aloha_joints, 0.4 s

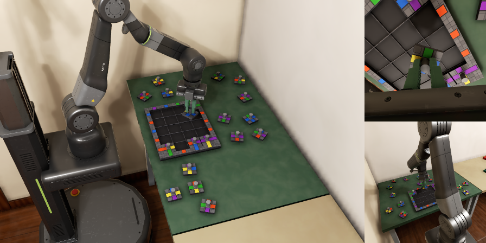R joints -8 30 97 -3 57 -49, 488 -15 91, -5 -6 -100, 86 -51 -2, 14. Torso joints 389. Base. Camera 143 -1078 1079, 20 70 -69, 96 -28 0
[-0.143, 0.524, 1.686, -0.058, 0.990, -0.858, 0.13, 0.389, 0.000, 0.000, 0.000]

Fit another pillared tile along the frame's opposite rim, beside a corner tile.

[-0.326, 0.531, 1.705, -0.048, 0.986, -1.338, 0.08, 0.389, 0.000, 0.000, 0.000]
